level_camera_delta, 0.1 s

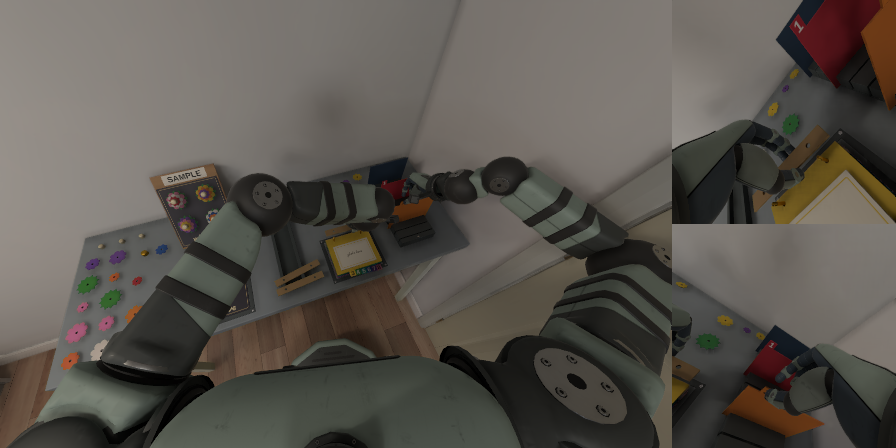R 200 524 423, -22 97 5, -10 -7 99, 5, tips 13 27 104, 13 52 105, 5 36 62, -8 34 56. L 48 614 384, 1 100 -4, 33 -4 -94, 18, tips 12 -23 105, 20 -53 105, 6 -54 106, -9 -34 52. Base. Head -6 57. Camera 684, 0 84 54, 100 0 0

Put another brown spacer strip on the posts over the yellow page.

R501505500500501499501i500500500m500500500r500500500 L501501497500500500485t501496499i500502499m500501499r500500501
